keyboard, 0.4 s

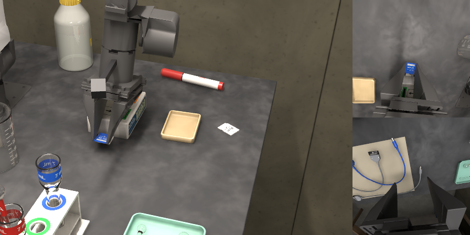R -166 452 173, 0 100 5, 22 -5 97, 75. L -113 544 719, -12 97 -22, -96 -6 26, 23. Camera 579, 1 57 82, 100 -2 0

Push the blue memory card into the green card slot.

L> d10 r11 w15 k15 q1 j2 x2
